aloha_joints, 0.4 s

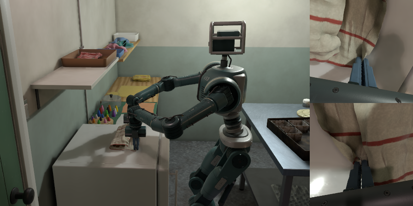R joints 78 1 -92 56 -99 81 137, 539 16 14, 1 0 -100, 99 15 1, 4. L joints 65 40 -75 91 72 -89 -36, 488 200 13, -1 0 -100, -100 -8 1, 4. Torso joints 406. Base. Camera 203 1672 773, 12 -94 -32, -99 -12 0
[1.141, 0.698, -1.309, 1.595, 1.250, -1.562, -0.636, 0.03, 1.366, 0.026, -1.603, 0.979, -1.724, 1.421, 2.390, 0.04, 0.406, 0.000, 0.000, 0.000]

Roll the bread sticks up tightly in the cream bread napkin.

[1.141, 0.694, -1.310, 1.582, 1.246, -1.555, -0.644, 0.06, 1.362, 0.027, -1.607, 0.984, -1.724, 1.423, 2.393, 0.02, 0.406, 0.000, 0.000, -0.001]
